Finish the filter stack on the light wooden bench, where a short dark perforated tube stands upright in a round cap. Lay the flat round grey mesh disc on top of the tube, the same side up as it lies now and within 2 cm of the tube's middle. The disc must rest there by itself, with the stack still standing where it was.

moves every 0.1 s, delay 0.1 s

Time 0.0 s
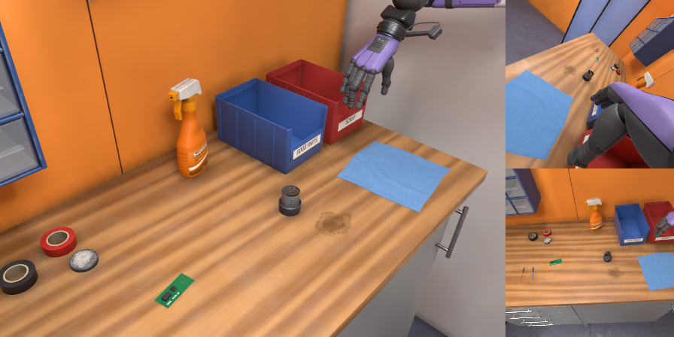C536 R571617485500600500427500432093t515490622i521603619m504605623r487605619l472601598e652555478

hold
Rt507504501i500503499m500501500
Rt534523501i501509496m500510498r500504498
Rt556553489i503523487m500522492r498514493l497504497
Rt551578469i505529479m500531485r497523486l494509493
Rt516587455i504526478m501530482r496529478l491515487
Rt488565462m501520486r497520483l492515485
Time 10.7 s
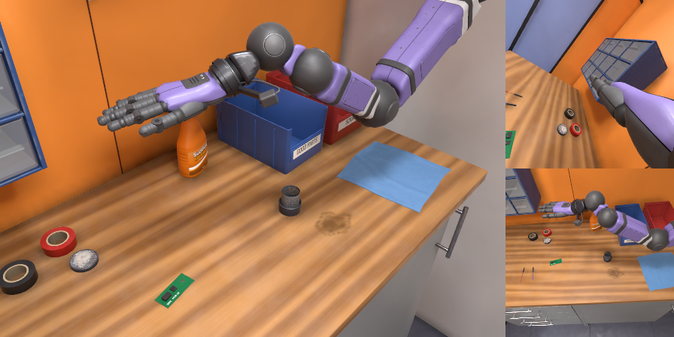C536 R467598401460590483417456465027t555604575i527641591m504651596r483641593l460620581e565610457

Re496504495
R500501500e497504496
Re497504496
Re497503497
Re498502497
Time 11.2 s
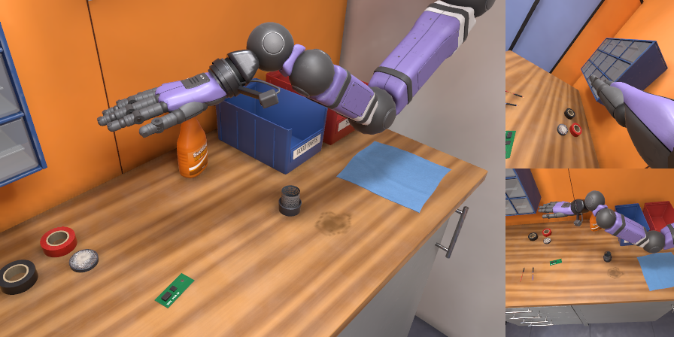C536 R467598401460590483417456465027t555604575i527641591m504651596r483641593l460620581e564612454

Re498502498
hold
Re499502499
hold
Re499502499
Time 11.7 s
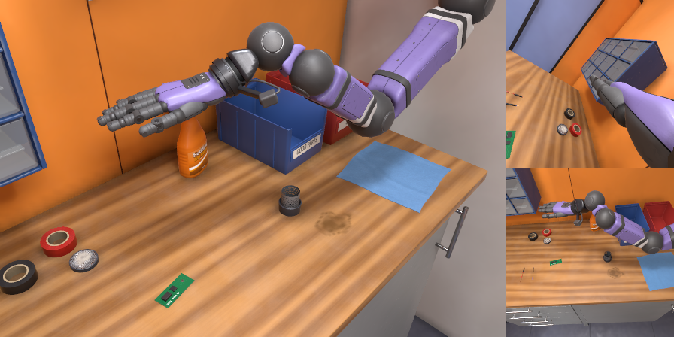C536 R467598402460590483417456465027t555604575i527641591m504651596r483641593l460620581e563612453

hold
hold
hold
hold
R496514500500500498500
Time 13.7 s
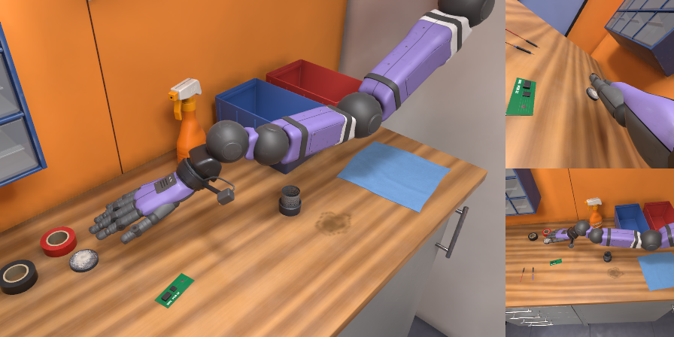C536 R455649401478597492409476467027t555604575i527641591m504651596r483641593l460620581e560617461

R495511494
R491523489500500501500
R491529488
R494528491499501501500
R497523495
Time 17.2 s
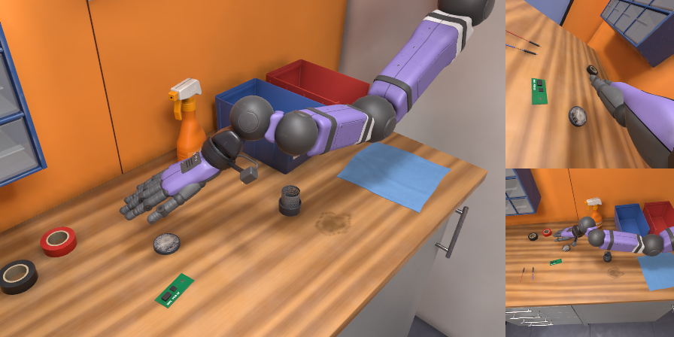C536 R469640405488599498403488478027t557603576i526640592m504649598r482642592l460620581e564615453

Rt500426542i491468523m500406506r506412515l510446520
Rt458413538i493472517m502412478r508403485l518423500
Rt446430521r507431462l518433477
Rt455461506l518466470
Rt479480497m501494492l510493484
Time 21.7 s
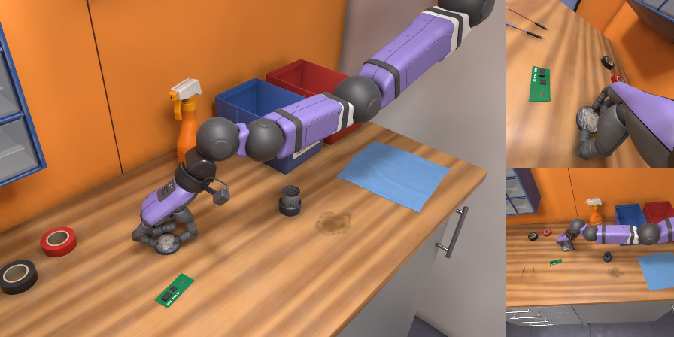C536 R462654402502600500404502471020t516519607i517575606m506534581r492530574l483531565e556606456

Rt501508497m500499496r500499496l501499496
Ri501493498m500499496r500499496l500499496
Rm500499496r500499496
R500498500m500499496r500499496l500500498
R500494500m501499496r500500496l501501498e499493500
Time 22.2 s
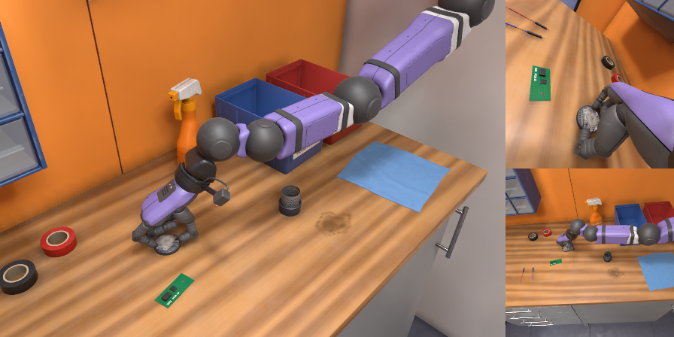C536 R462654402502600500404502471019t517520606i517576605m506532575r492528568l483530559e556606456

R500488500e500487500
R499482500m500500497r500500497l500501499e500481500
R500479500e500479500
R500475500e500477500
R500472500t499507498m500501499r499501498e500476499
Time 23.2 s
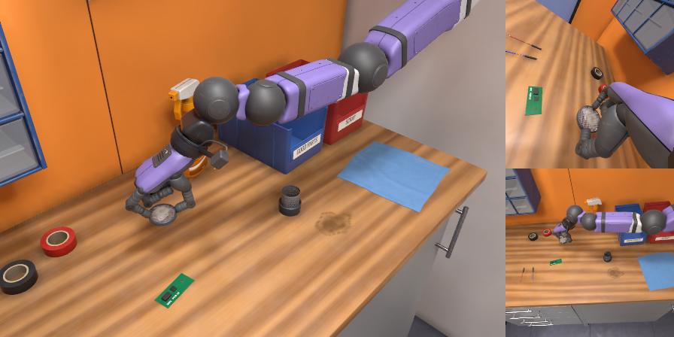C536 R462633402502600501404502471019t516520606i517576605m507533570r492529564l483531556e556585456

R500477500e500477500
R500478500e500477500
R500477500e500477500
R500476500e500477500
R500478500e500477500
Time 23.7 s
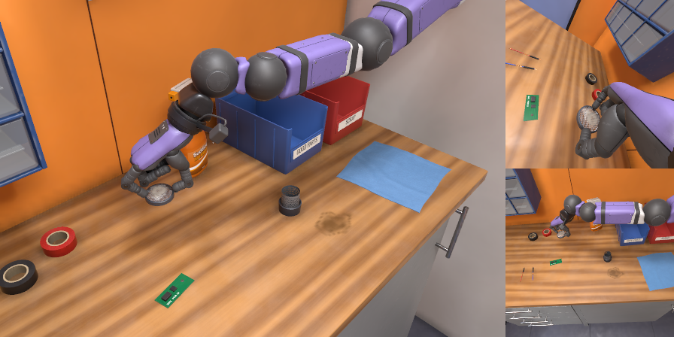C536 R462621402502600501404502471019t516520606i517576605m507533570r492529564l483531556e556573456

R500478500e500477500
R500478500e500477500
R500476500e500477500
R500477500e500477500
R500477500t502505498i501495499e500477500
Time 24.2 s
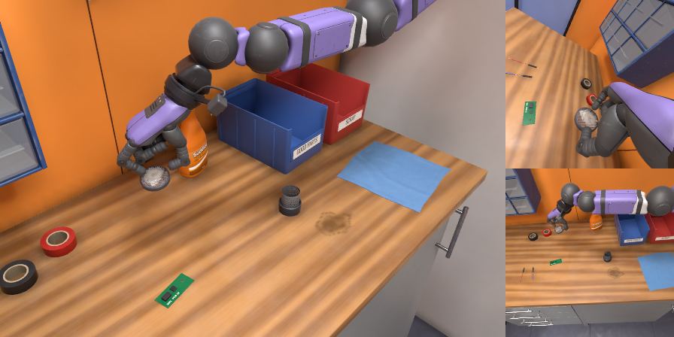C536 R462609402502600501404502471010t516526604i517570604m507533570r492529564l483531556e556561456

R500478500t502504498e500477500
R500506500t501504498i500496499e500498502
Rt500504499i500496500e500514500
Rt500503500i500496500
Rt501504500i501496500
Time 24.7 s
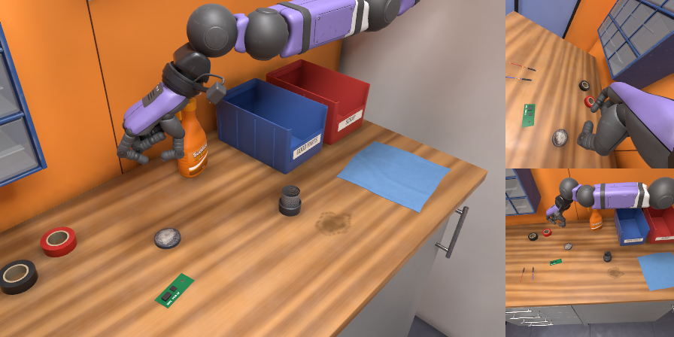C536 R463608403502600501404502471001t517532602i518564603m507533570r492529564l483531556e556560456

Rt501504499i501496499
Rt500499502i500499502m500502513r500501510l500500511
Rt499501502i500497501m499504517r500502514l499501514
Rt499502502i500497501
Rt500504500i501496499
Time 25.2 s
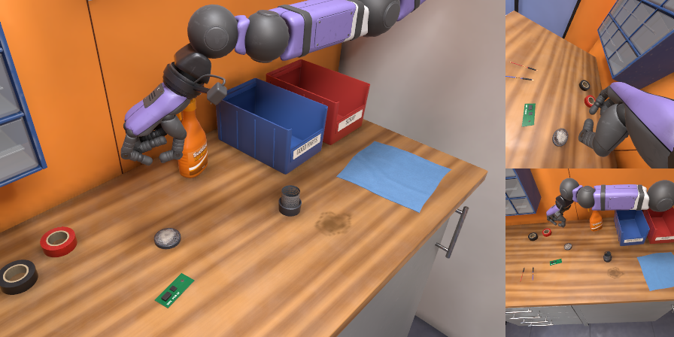C536 R462607402502600501404502471000t518535604i519560604m506535583r492530575l482531567e556560456

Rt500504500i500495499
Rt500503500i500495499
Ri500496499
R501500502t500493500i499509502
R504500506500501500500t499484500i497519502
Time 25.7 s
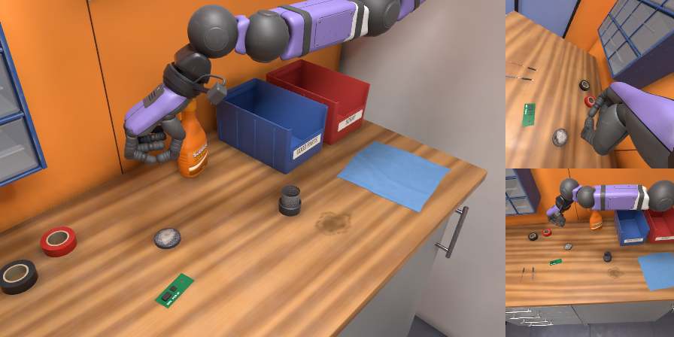C536 R462607402502600501404502471000t517540604i520554603m506536587r492531578l482532570e556560456

R506500510t498477503i496525504
R507500510500501500500t497482504i497519504
R505500508t499488503
R503500504
hold
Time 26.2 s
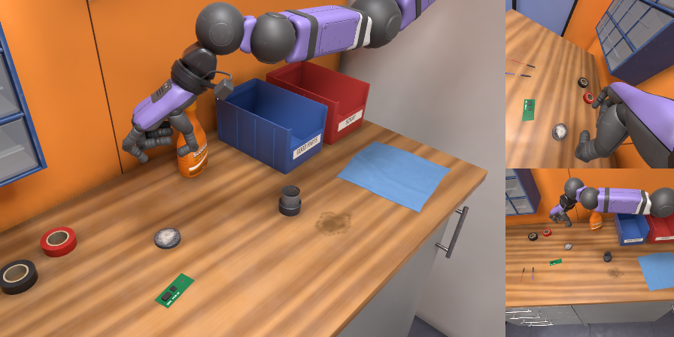C536 R465607406502600500404502472029t515515608i515581609m506537587r492531578l482532570e559567458

hold
hold
R500502500e500503499
R500508500e500509499
R500515500e500516499
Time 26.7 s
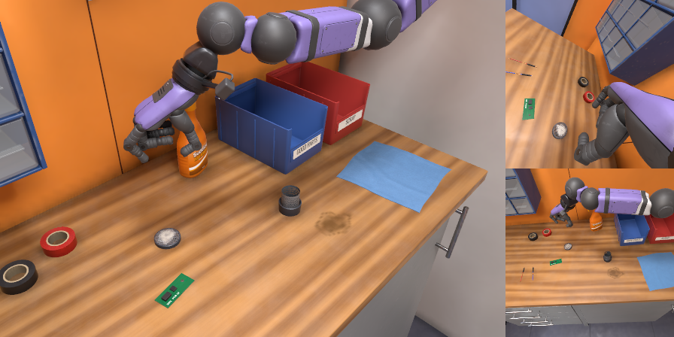C536 R465608406502600500404502472030t516513608i515581609m506537587r492531578l482532570e559568458

R500521500e500521500
R500526500e500524501
R500528500e501524501
R500525500e500523501
R500522500e500522500
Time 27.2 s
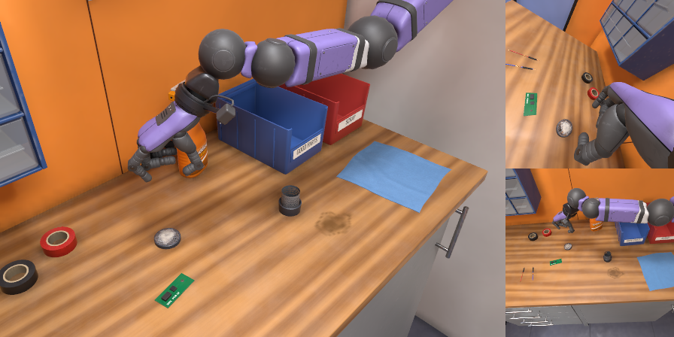C536 R465620406502600501404502473030t516513608i515581609m506537587r492531578l482532570e559580458

R500521500e500522500
R500521500e500522500
R500521500e500522500
R500521500e500521500
R500520500e500520500
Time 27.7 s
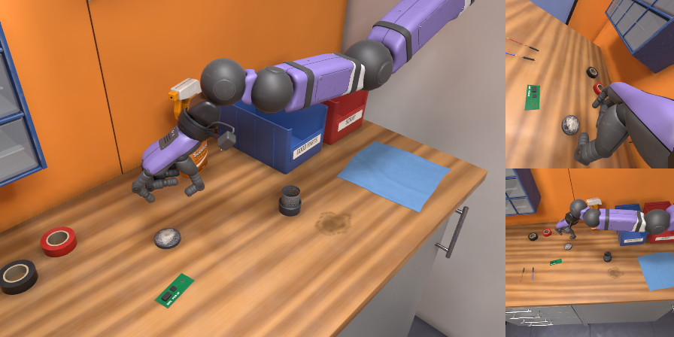C536 R465631406502600500404502472030t516513608i515581609m506537587r492531578l482532570e559591458

R500520500e500520500
R500519500e500520499
R500520500e500521499
R500518500e500520499
R500513500e499517499
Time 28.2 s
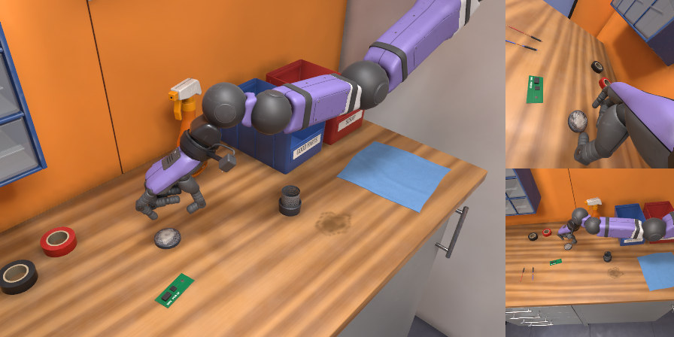C536 R465642406502600501404502472030t516513608i515581609m506537587r492531578l482532570e559602458

R500506500
hold
hold
R500501500
hold
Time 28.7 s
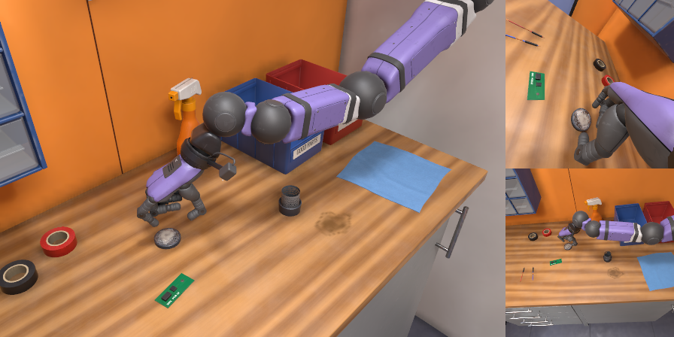C536 R465644406502600500404502472030t516513608i515581609m506537587r492531578l482532570e559604458

R499501500
R494508499
R490516498
R491519498
R495518499
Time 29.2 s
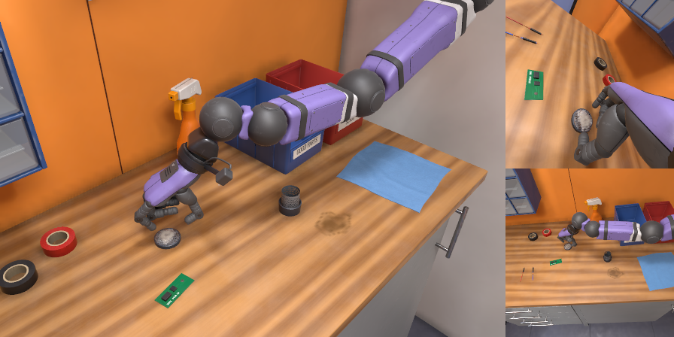C536 R462648406502600501404502472031t516513608i515581609m506537587r492531578l482532570e557602458

R498515500
R499512500
R500507500
hold
hold
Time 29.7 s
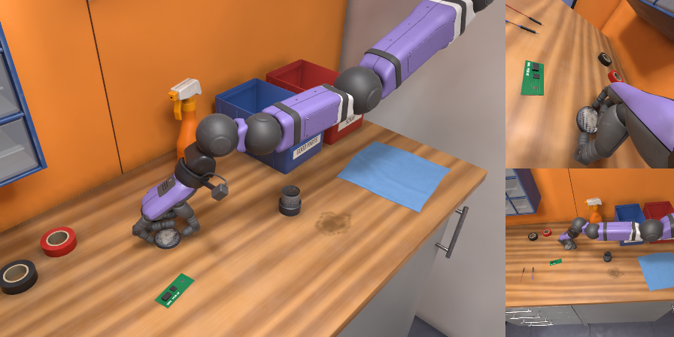C536 R462654406502600501404502472031t516513608i515581609m506537587r492531578l482532570e556602459

R500498500t501504498i501497496
R500496500t501506497i501495496
R500496500t501505498
Rt501504498i501496499
Rt501504498i501495500
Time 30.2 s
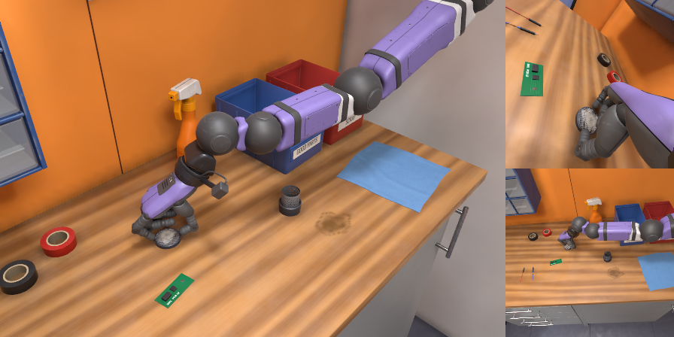C536 R462652406502600500404502473023t517519606i516577605m506537587r492531578l482532570e556602459

Rt500504498
Rt500505499i500495500
Rt500505500i500495500
Ri500495500
Ri500495500
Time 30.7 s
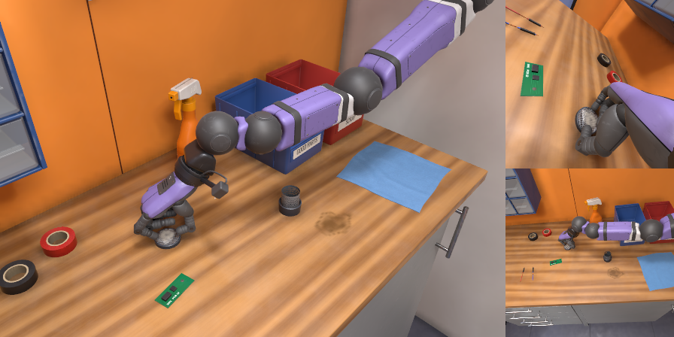C536 R462653406502600500404502472012t517526604i517570605m506537587r492531578l482532570e556602459

Rt500502500i500495500
Ri501495499
Rt500503500i501495499
Rt500503500i501495499
Rt500503500i500495499
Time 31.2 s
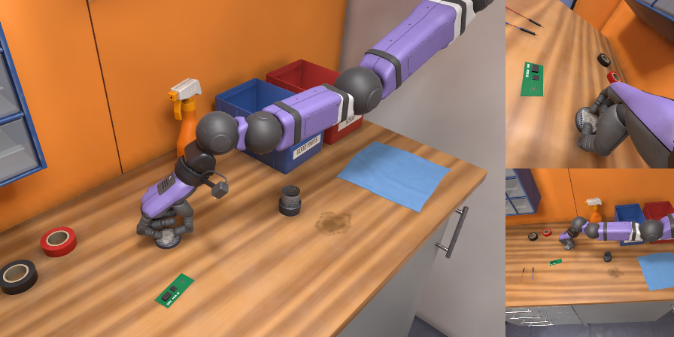C536 R462653406502600500404502472005t517530604i518563605m506537587r492531578l482532570e556602459

Rt500503500i500495499
Rt500503500i500495499
Rt501504500i501496499
Rt501504500i501496499
Rt500504500i500496499
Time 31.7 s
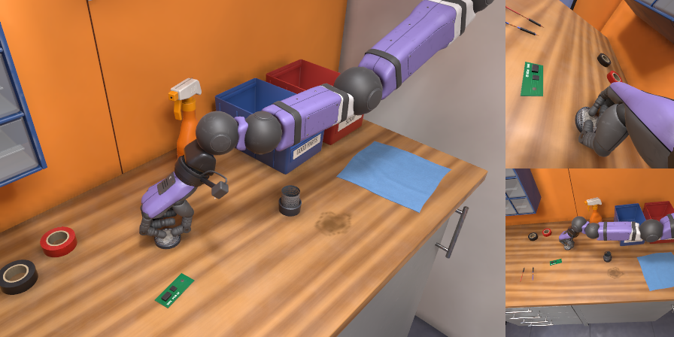C536 R462653406502600500404502472000t518535604i519556603m506537587r492531578l482532570e556602459

Rt500500499i499506501
R500498500t500489499i498516502
R501495500t498481503i497523502
Rt497481505i497521505
Rt498487503
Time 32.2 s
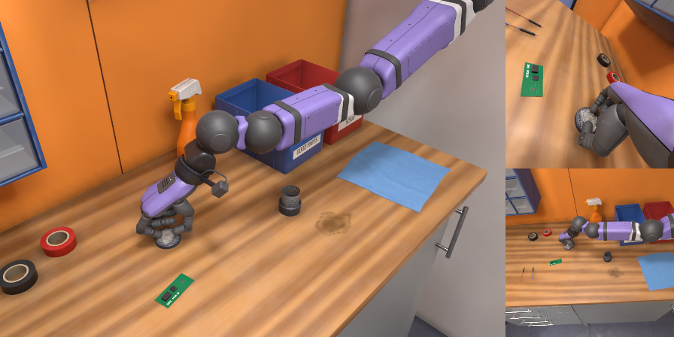C536 R462651406502600500404502472016t517524606i517573605m506537587r492531578l482532570e557602459

Rt499493501
hold
hold
hold
R500503500
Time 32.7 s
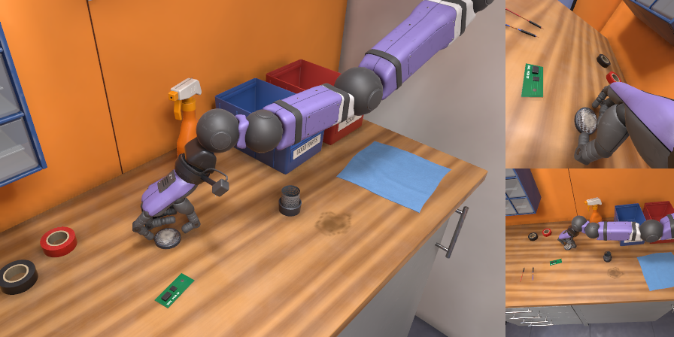C536 R462651406502600500404502472030t515514608i516582609m506537587r492531578l482532570e557602459

R500506500
R500508500
R500508500
hold
hold
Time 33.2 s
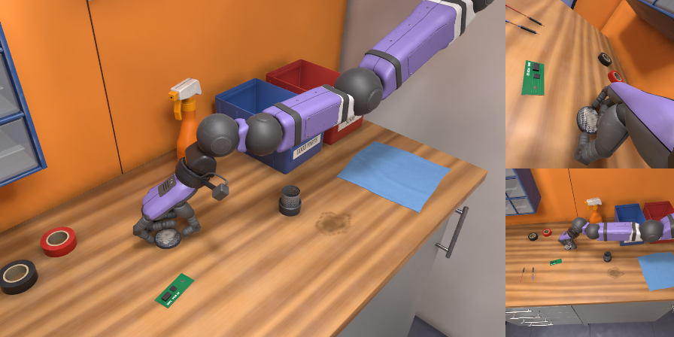C536 R462654406502600500404502472030t515514608i516581609m506537587r492531578l482532570e557603459

R500502501
hold
Rt501505498i500497496
R501500500i500496497
R501498500t501505498i501496497
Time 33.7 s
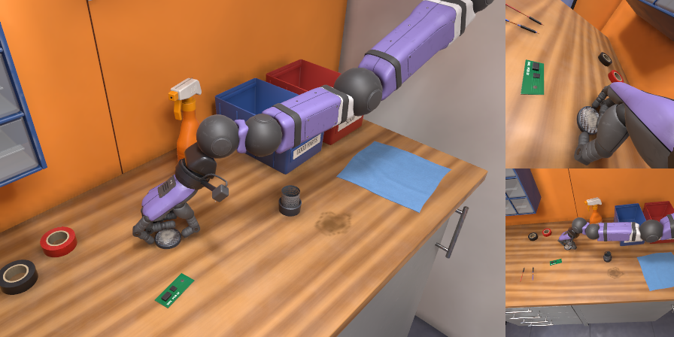C536 R462654406502600500404502472027t516516607i516580607m506537587r492531578l482532570e557603459

Rt500501500i500499500
Rt500502500i501496500m500499498r500500497l501500499
Rt500505499i501493499m501498496r500499496l502499496
Rt500506499m501498496r500499496
Rt500507498i500493497m500498496r500499496l502499496
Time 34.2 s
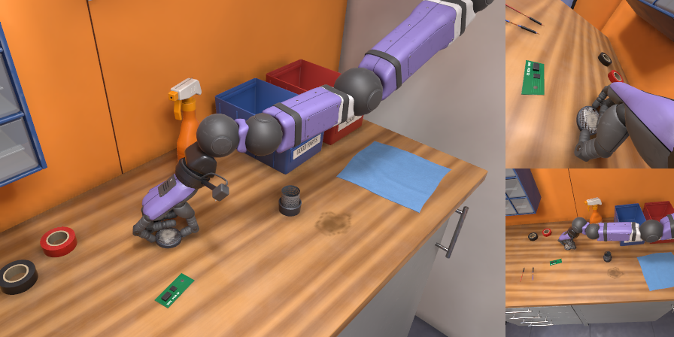C536 R462654406502600500404502472023t516518607i517578606m506535584r492530576l482532568e557602459

Ri501494497m500498496r500499496l501499496
Rt501509497i501492497m500498496r500499496l501499496
Rm500499496r500499496l501499496
Ri501492498m500499496r500499496l501500497
Rm500499496r500499496l501500497
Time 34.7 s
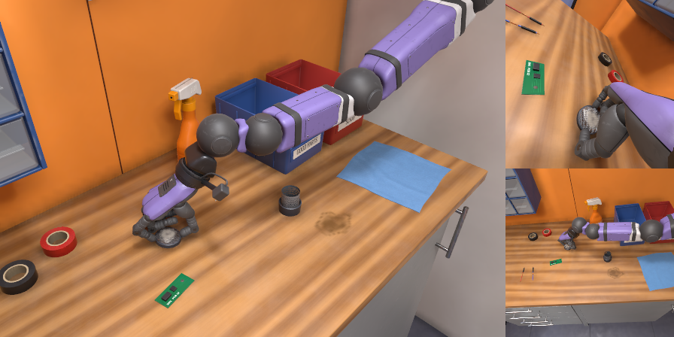C536 R462654406502600500404502472021t517519607i516578605m507533578r492529570l484530561e557602459

R500500500m500499496r500499496
Rm500499496r500500496l500501498
R500499500
Rm500500497r500500497l500501499
hold
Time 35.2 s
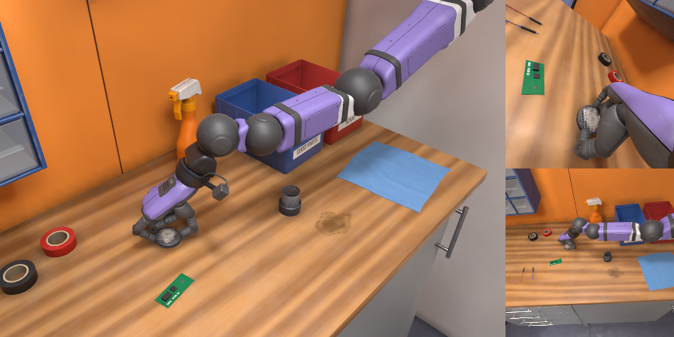C536 R462653406502600500404502472020t517519607i516578605m507531573r492528566l483531557e557602459

Rt499508497r499500497
Rm500501498
hold
hold
hold
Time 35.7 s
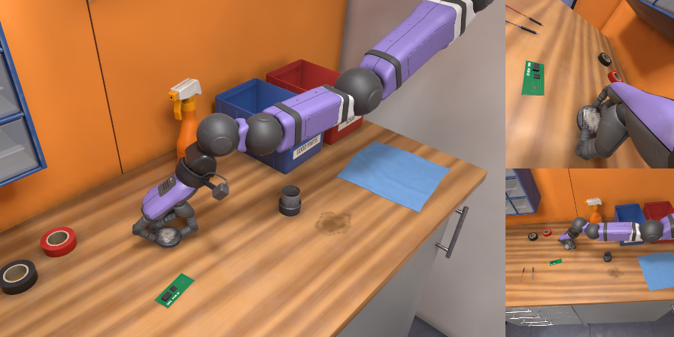C536 R462653406502600500404502472021t516519607i516578605m507532570r492528564l483531557e557602459

R500499500
hold
hold
hold
R500499500
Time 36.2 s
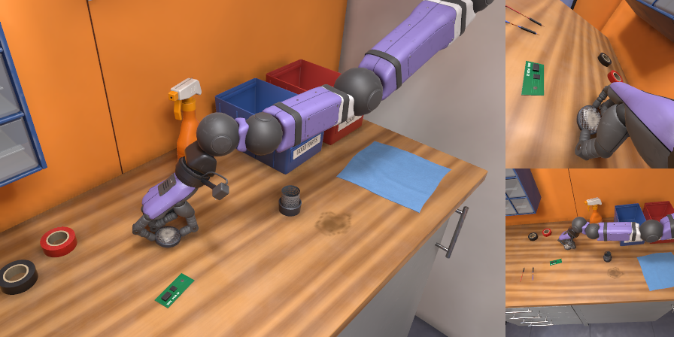C536 R462653406502600500404502472021t516519607i516578605m507532570r492528564l483531557e557602459

R500496500e500495500
R499491500e500490500
R499485500e500484500
R500481500e500481500
R500476500e500478499
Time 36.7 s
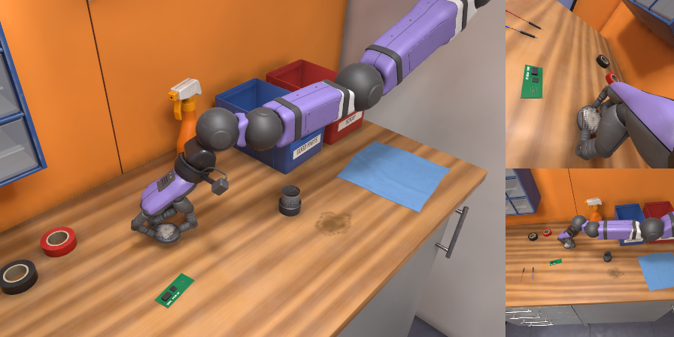C536 R462649406502600500404502472021t516519607i516578605m507532570r492528564l483531557e557597459

R500473500e500478499
R500475500e500478499
R500476500e500478499
R500480500e500479500
R500479500t501508497i501492499r500501498e500479500
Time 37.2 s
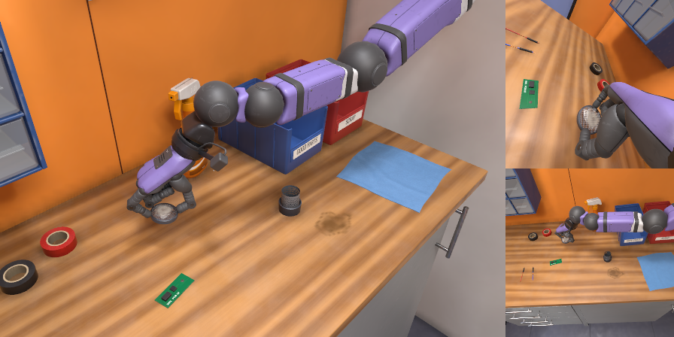C536 R462636406502600501404502472021t516519607i516578605m507532570r492528564l483531557e557586459

R500479500e500478500
R500478500e500478500
R500478500e500478500
R500477500e500478500
R500478500e500478500
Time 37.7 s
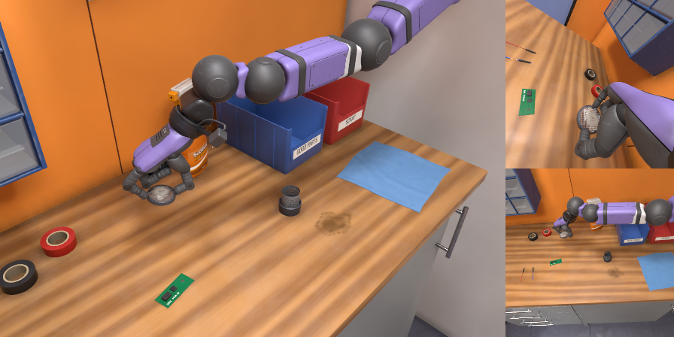C536 R462625406502600500404502472021t517519607i516578606m507532570r492529564l483531556e557574459

R500478500e500478500
R500479500e500478500
R500479500e500478500
R500478500e500478500
R500478500e500478500
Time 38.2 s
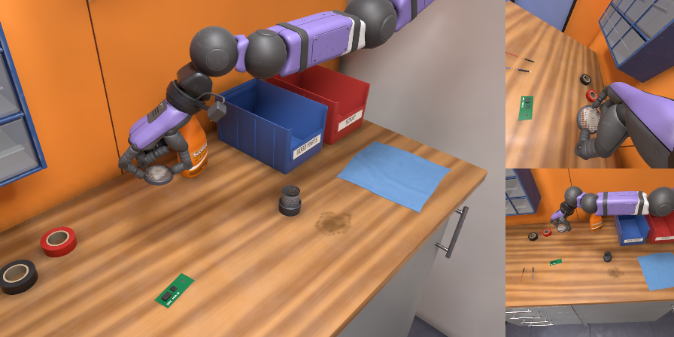C536 R462614406502600500404502472021t517519607i516578606m507532570r492529564l483531556e557563459

R500479500e500478500
R500479500e500478500
R500478500e500478500
R500478500e500478500
R500478500e500478500
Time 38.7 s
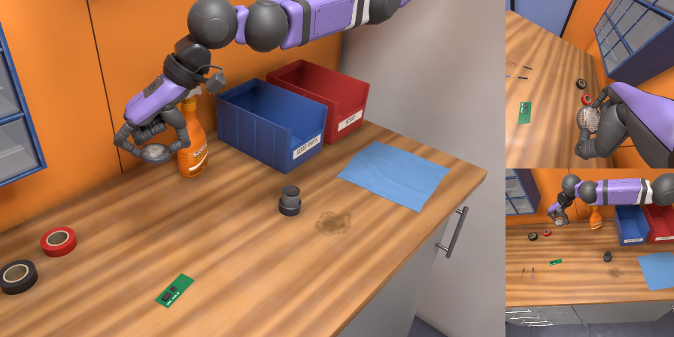C536 R462602406502600500404502472021t517519607i516578606m507532570r492529564l483531556e557552459

R500479500e500478500
R500482500e500478500
R500486500e500481500
R500492501e500488500
hold
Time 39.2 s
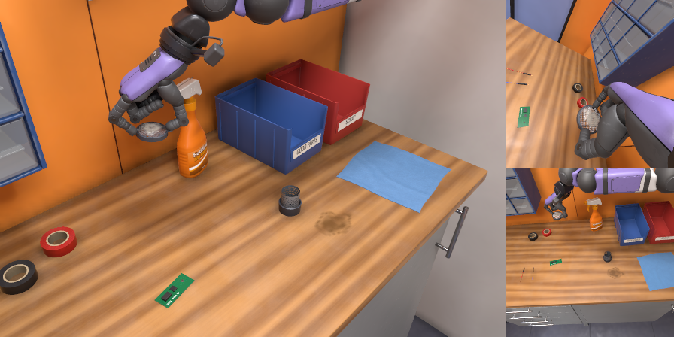C536 R462593406502600500404502473021t517519607i516578606m507532570r492529564l483531556e557542459

hold
hold
Rt499508496
hold
R502501500
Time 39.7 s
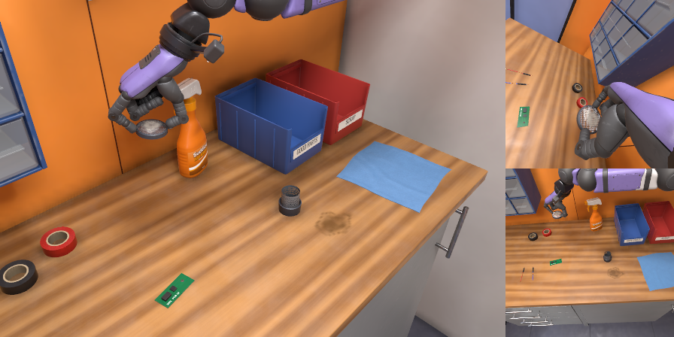C536 R462593406502600501404502473021t516520606i516579606m507532570r492529564l483531556e557542459

R512507504500499500500
R524516509500497499500
R534524513500496498500
R537526515500496498500
R540527515501495498500
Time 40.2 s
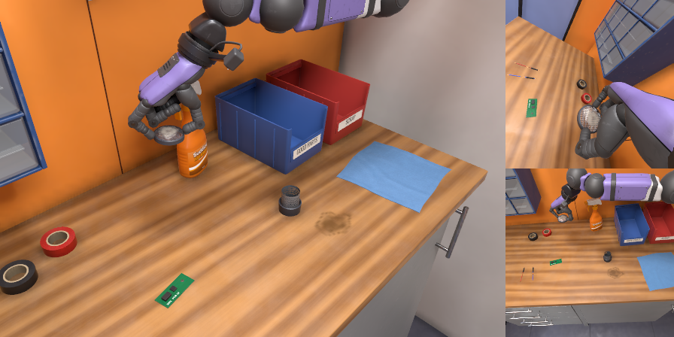C536 R472600409503600500405503469021t516520606i516580606m507532570r492529564l483531556e566560464

R541528516501495498500
R541527515500495498500
R541528516500495498500
R541528516501495498500
R540528515501495498500
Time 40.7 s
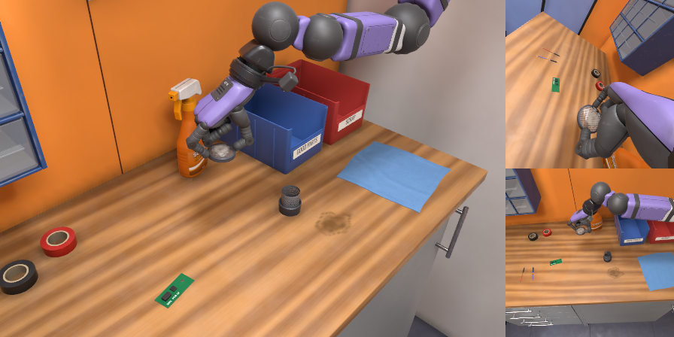C536 R493614417506600502408506460021t516520606i516580606m507532570r492529564l483531556e583579475

R540528515500495498500
R540528516500495498500
R540527516500495498500
R538526514500495498500
R531521512500496498500
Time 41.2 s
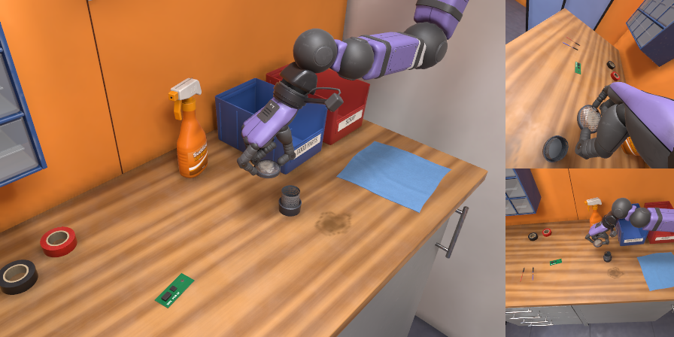C536 R514628425509600503413509452021t516520606i516580606m507532570r492529564l483531556e599590489

R522515509500497499500
R511507504
hold
R500500499500500499500
hold
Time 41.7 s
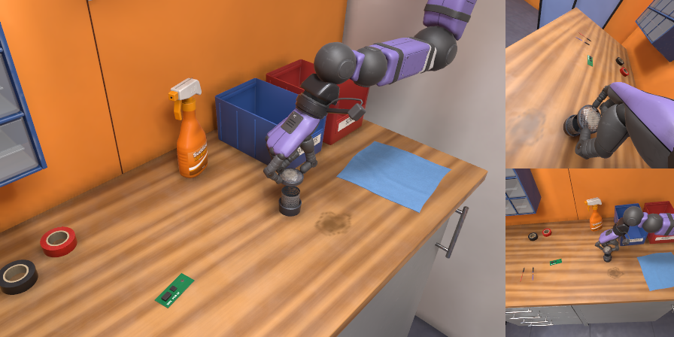C536 R522634428509599503414510449021t516520606i516580606m507532570r492529564l483531556e604593493

hold
R501508501
R501516501
R502518502
R501514501
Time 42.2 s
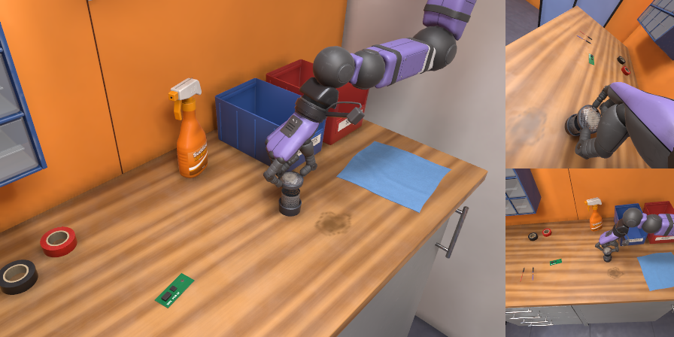C536 R522638428510599504414511449021t516520606i516580606m507532570r492529564l483531556e605593494

R501510500
R500509500
R500507500
R500507500
hold
